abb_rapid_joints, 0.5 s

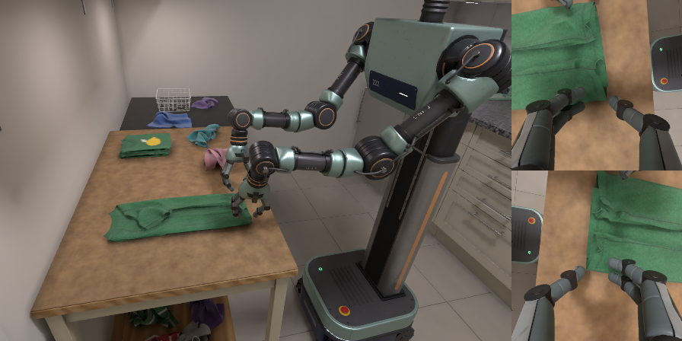R joints 31 -11 66 6 -92 -5, 593 -79 48, 7 28 -96, 98 17 12, 32, tips 0 -25 145, 12 24 147, -12 24 147. L joints 31 -11 65 6 -92 -5, 593 80 48, 6 -28 -96, -98 18 -12, 33, tips 0 26 145, 12 -24 146, -12 -25 146. Torso joints 748. Base. Camera 793 796 632, -25 -83 -50, -96 26 5
T_ROB_R: MoveAbsJ [31.3,-11.3,65.7,5.9,-91.6,-4.7], vmax, fine, tool0;
T_ROB_R: g_MoveTo 32.3;
T_ROB_R: Set_thumb [0.0,-25.3,145.3];
T_ROB_R: Set_index [11.5,24.1,146.7];
T_ROB_R: Set_middle [-11.5,24.1,146.6];
T_ROB_L: MoveAbsJ [31.5,-11.2,65.3,6.0,-91.8,-5.4], vmax, fine, tool0;
T_ROB_L: g_MoveTo 33.0;
T_ROB_L: Set_thumb [0.0,25.8,145.3];
T_ROB_L: Set_index [11.5,-24.1,146.4];
T_ROB_L: Set_middle [-11.5,-24.6,146.2];
Set_torso [747.6];
Set_base [0.0,0.0,0.0];

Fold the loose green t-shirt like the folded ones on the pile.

T_ROB_R: MoveAbsJ [31.3,-11.7,60.9,5.6,-86.9,-5.0], vmax, fine, tool0;
T_ROB_R: g_MoveTo 32.1;
T_ROB_R: Set_thumb [0.0,-25.4,145.3];
T_ROB_R: Set_index [11.5,24.2,146.7];
T_ROB_R: Set_middle [-11.5,24.2,146.5];
T_ROB_L: MoveAbsJ [31.5,-11.4,60.6,5.8,-87.0,-5.8], vmax, fine, tool0;
T_ROB_L: g_MoveTo 33.7;
T_ROB_L: Set_thumb [0.0,26.1,145.3];
T_ROB_L: Set_index [11.5,-24.2,146.3];
T_ROB_L: Set_middle [-11.5,-24.7,146.2];
Set_base [0.1,0.0,0.0];
